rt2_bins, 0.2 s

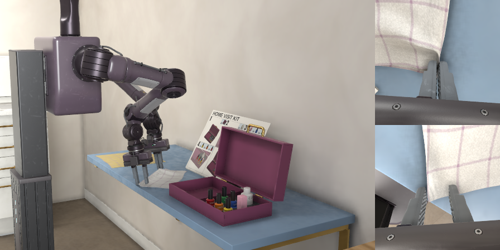R 332 5 20, 12 -12 -98, 69 -70 17, 30. L 501 175 20, 13 -12 -98, -70 70 -18, 3. Base. Camera -488 -1787 607, 49 85 -18, 87 -50 0

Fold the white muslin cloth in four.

0 128 128 128 128 128 128 186 128 128 128 128 128 128 184 128 128 128
